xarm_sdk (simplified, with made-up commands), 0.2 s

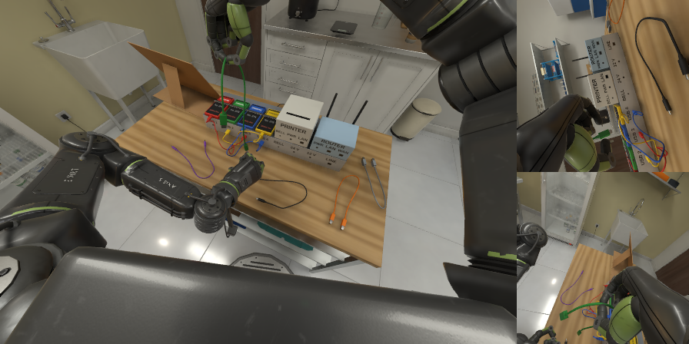R 445 114 432, -16 10 -98, 54 84 0, 0, tips 18 37 106, 19 51 108, 7 45 63, -10 43 56, -22 42 51. L 406 94 158, 83 34 -44, -43 90 -10, 14, tips 18 -26 106, 18 -68 107, 6 -43 74, -10 -40 67, -21 -39 60. Base. Head 7 57. Camera 93 10 602, 54 7 -84, 12 -99 0
right.set_servo_cartesian([445.0, 114.0, 432.4, 179.8, -10.8, 147.1])
right.set_gripper_position(0)
right.move_thumb(17.9, 36.7, 106.1)
right.move_index(19.2, 50.9, 107.8)
right.move_middle(6.6, 44.6, 63.3)
right.move_ring(-10.5, 42.9, 56.2)
right.move_little(-22.4, 42.1, 51.4)
left.set_servo_cartesian([406.2, 94.5, 158.1, -167.6, 63.1, -143.5])
left.set_gripper_position(123)
left.move_thumb(17.6, -26.5, 106.1)
left.move_index(17.7, -67.6, 107.5)
left.move_middle(6.4, -43.1, 73.9)
left.move_ring(-9.7, -40.1, 66.5)
left.move_little(-21.3, -39.2, 59.8)
base.move(0.0, 0.0, 0.0)
head.move(7.0, 56.8)

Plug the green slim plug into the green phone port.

right.set_servo_cartesian([445.0, 114.1, 432.5, 179.8, -10.8, 147.1])
right.move_thumb(18.0, 41.0, 104.1)
right.move_index(20.2, 45.9, 104.8)
right.move_middle(6.5, 44.6, 62.9)
right.move_ring(-10.1, 42.4, 56.3)
right.move_little(-22.0, 42.1, 51.7)
left.set_servo_cartesian([406.2, 94.5, 158.0, -167.6, 63.1, -143.6])
left.set_gripper_position(121)
left.move_thumb(17.5, -26.3, 106.1)
left.move_middle(6.4, -43.1, 74.0)
left.move_ring(-9.7, -40.1, 66.6)
left.move_little(-21.1, -39.2, 59.8)
base.move(-0.1, 0.0, 0.0)
